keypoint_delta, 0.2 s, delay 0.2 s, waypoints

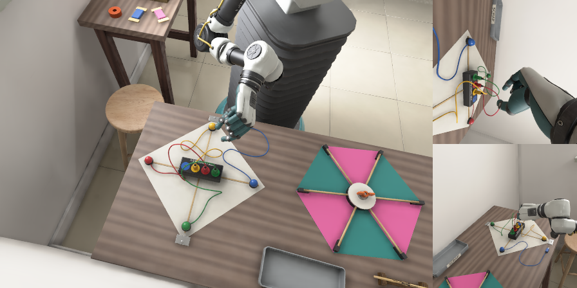R 42 623 361, -73 60 -33, 36 -6 -93, 15, tips 15 26 124, 15 67 125, 6 44 75, -10 40 66, -21 40 59. Base. Camera 785, 4 89 46, 100 -4 0

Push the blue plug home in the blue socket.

R500501499498501505501500497t500500500i500500500m500500500r500501500l500500499 B522616410
